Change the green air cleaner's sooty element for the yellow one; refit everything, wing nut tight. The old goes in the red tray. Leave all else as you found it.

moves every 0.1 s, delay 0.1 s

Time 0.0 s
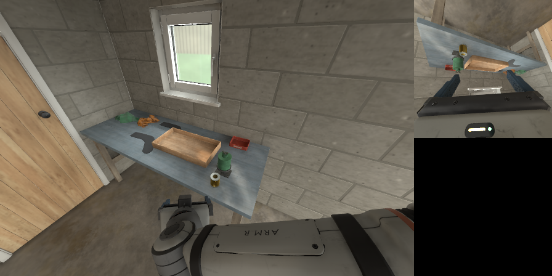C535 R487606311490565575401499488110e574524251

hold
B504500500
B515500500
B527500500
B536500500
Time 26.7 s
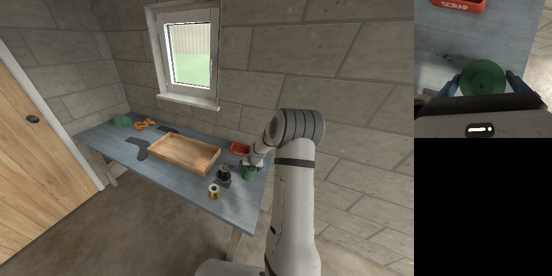C535 R568671401504595530599500485110e555545323

R500499500
hold
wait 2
R500488496
R498475492
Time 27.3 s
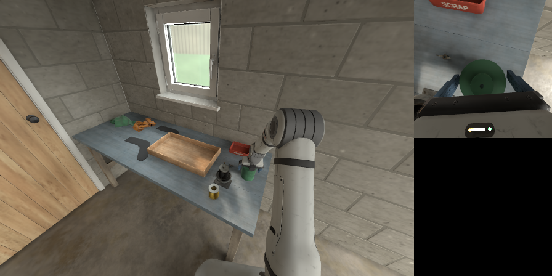C535 R568669400504596529599500485110e555544321

R495461487
R491454484499499500490
R483451483499497500500
R475454483499495500460
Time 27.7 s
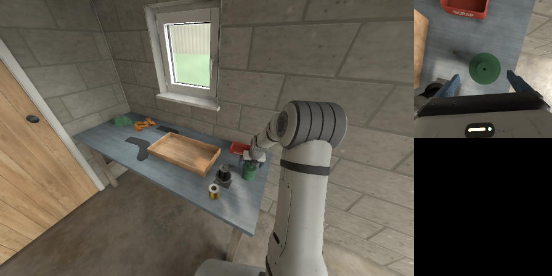C535 R565653395504596529599500486110e553536312

R466460484499493500460
R459467485499492500460
R453475486499490500460
R450483488499489500460
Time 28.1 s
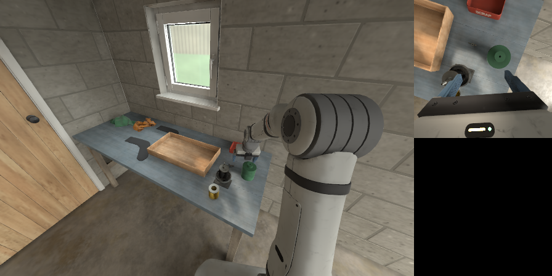C535 R547636388501596529600499499090e546527294

R449495491499489501460
R451506495499489501460
R465520501499492500468
R481529506500496500500
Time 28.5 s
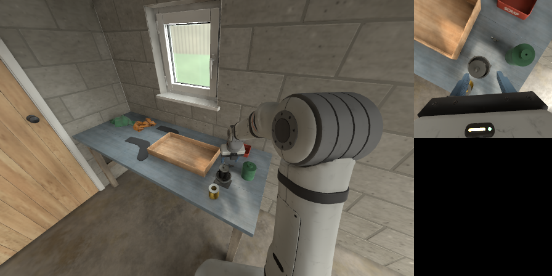C535 R529636385497596528599500512059e541526293

R492529508
R497522506
R499515504
R500510503
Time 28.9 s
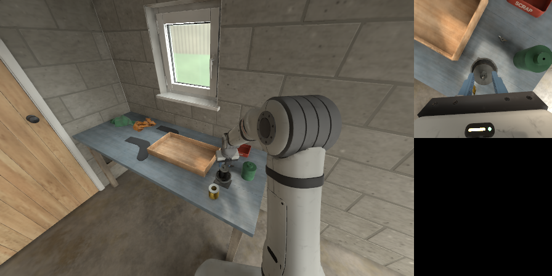C535 R526648388496596527599500514040e538531302

R501505502
hold
R500500500
hold
hold
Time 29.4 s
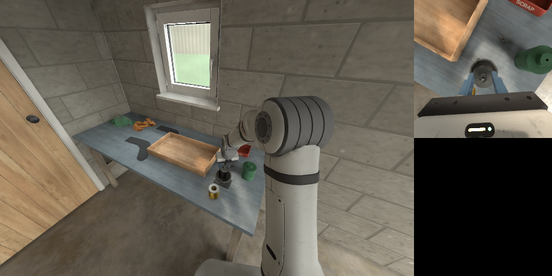C535 R526649388496596528599500514040e538531303

hold
R500500500500500500460
hold
hold
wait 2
